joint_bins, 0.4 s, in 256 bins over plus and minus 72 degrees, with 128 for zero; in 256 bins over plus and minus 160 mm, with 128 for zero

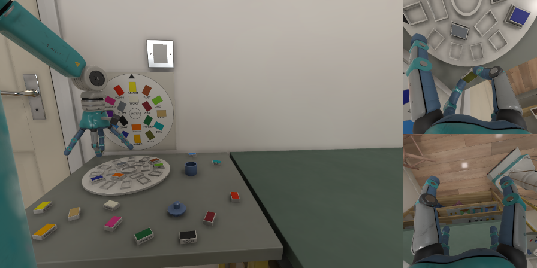R joints 49 98 -26 111 -72 103 122, 360 -454 255, 0 0 -100, 0 100 0, 126, tips 0 -73 123, 72 0 123, 0 72 123, -72 0 123. L joints 34 114 -73 93 -63 52 -133, 260 678 49, 0 0 -100, -42 -91 0, 22, tips 0 17 123, 88 0 115, 0 -18 123, -87 0 116. Torso joints 403. Base. Head 49 15. Camera 138 70 244, 64 73 -25, 75 -66 0

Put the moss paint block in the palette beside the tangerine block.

128 128 128 128 128 128 128 255 128 128 128 128 128 128 128 128 128 128 128 128 127 133 138 167 104 124 172 15 128 128 128 122 128 131 128 128 128 131 128 130 128 128 128 128 128 128
